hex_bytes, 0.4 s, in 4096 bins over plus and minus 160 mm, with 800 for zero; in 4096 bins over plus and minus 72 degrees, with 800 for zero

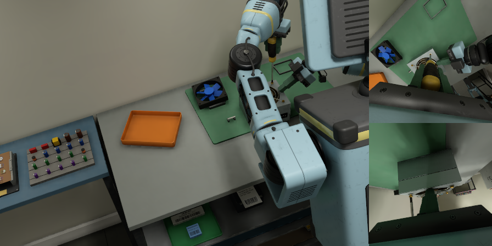R 234 1122 1231, -78 60 -19, 24 0 -97, 0. L 204 967 1284, 1 100 0, 86 -1 -51, 31. Base. Camera 1235, -9 71 69, 99 13 0

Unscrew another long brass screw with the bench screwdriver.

800800800800800800FF37E77DF7FE8007FD25CFFF800800800
